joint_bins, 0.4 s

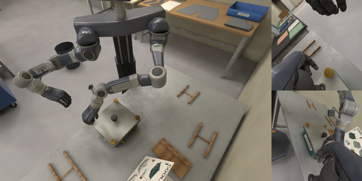R joints 107 70 -69 95 109 -109 -80, 267 -435 242, 0 -1 -100, 26 97 -1, 40, tips 15 19 124, 21 74 126, 4 74 125, -13 75 122, -28 76 109. L joints -23 81 -95 67 63 -50 34, 380 -294 153, 0 0 -100, -43 90 0, 24, tips 15 -19 125, 15 -74 126, 6 -44 74, -10 -40 66, -22 -39 60. Torso joints 674. Base. Camera 857 -85 916, -64 10 -76, 22 97 -5

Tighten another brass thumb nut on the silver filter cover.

128 128 128 128 128 128 128 106 128 128 128 128 128 128 128 128 128 128 128 128 128 128 128 122 126 129 126 128 128 126 64 128 128 128 128 128 128 128 128 128 128 128 128 128 128 128 128 128 128 128
